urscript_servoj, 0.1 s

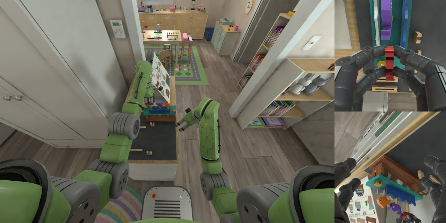R joints -6 -15 51 98 136 143 1, 505 -108 163, 34 24 -91, -71 70 -8, 100, tips 18 -58 147, 18 58 147, -18 58 147, -18 -58 147. L joints -7 29 60 19 52 -135 59, 643 119 180, 1 -2 -100, -100 -1 -1, 5, tips 18 9 146, 18 -12 146, -18 -11 145, -18 10 145. Torso joints 725. Base. Camera 121 -10 746, 62 2 -78, 2 -100 -1
servoj([-0.1122, -0.2678, 0.8871, 1.7034, 2.3790, 2.4875, 0.0108]) # right
rq_move(53) # right
set_thumb([0.018, -0.058, 0.147]) # right
set_index([0.018, 0.058, 0.147]) # right
set_middle([-0.018, 0.058, 0.147]) # right
set_ring([-0.018, -0.058, 0.147]) # right
servoj([-0.1188, 0.5048, 1.0456, 0.3315, 0.9054, -2.3620, 1.0214]) # left
rq_move(245) # left
set_thumb([0.018, 0.009, 0.146]) # left
set_index([0.018, -0.012, 0.146]) # left
set_middle([-0.018, -0.011, 0.145]) # left
set_ring([-0.018, 0.010, 0.145]) # left
set_torso([0.725])
set_base([0.000, 0.000, 0.0000])

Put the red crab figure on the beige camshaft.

rq_move(52) # right
set_thumb([0.018, -0.057, 0.147]) # right
set_index([0.018, 0.059, 0.147]) # right
servoj([-0.1191, 0.5059, 1.0329, 0.3370, 0.8976, -2.3508, 1.0139]) # left
rq_move(255) # left
set_thumb([0.018, -0.019, 0.128]) # left
set_index([0.018, 0.027, 0.119]) # left
set_middle([-0.018, 0.028, 0.118]) # left
set_ring([-0.018, -0.027, 0.119]) # left
